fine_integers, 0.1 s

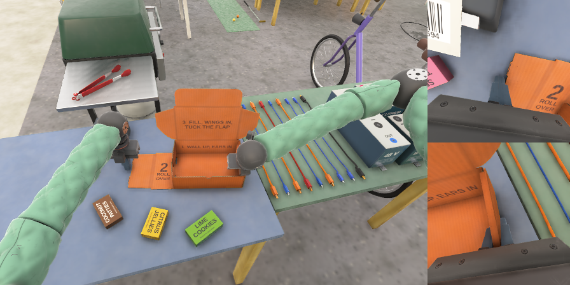R 723 -175 22, 39 -24 -89, -53 -85 0, 9. L 949 171 14, 0 0 -100, -52 -86 0, 0. Base. Camera 351 241 759, 53 -41 -75, -57 -82 5
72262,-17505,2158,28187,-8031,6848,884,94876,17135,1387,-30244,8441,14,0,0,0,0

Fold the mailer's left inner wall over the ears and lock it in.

72408,-17696,1396,27889,-7992,7455,0,94466,16411,1158,-30238,8442,13,0,2,4,-2
